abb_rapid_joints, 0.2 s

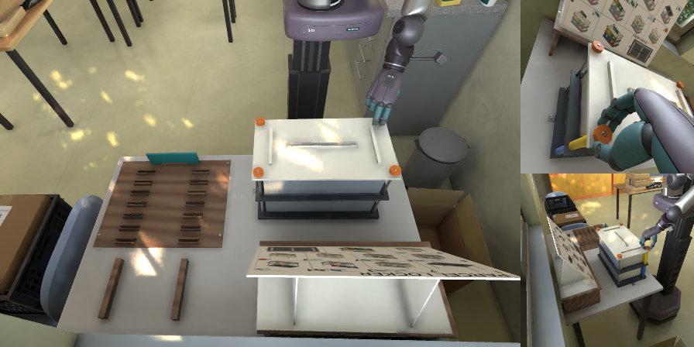R joints -93 61 -42 130 44 0 51, 336 179 253, -1 0 -100, 89 -45 -1, 19, tips 18 29 124, 25 63 125, 6 63 124, -10 42 56, -22 42 51. Torso joints 925. Base. Camera 999 -124 917, -57 -6 -82, -3 100 -6
MoveAbsJ [-93.0,61.2,-42.4,130.4,44.2,-0.3,50.6], vmax, fine, tool0;
g_MoveTo 19.5;
Set_thumb [17.7,28.6,124.1];
Set_index [24.7,63.2,124.9];
Set_middle [6.3,63.0,124.3];
Set_ring [-10.0,42.4,55.9];
Set_little [-21.9,42.1,50.7];
Set_torso [925.4];
Set_base [0.0,0.0,0.0];

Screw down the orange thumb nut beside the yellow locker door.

MoveAbsJ [-101.7,74.2,-56.8,119.1,44.3,36.0,80.7], vmax, fine, tool0;
g_MoveTo 4.6;
Set_thumb [14.5,46.1,118.3];
Set_index [22.7,55.4,122.8];
Set_middle [6.0,56.1,121.6];
Set_ring [-10.0,43.2,56.0];
Set_little [-21.5,42.1,50.7];
Set_base [0.2,-0.3,-0.1];
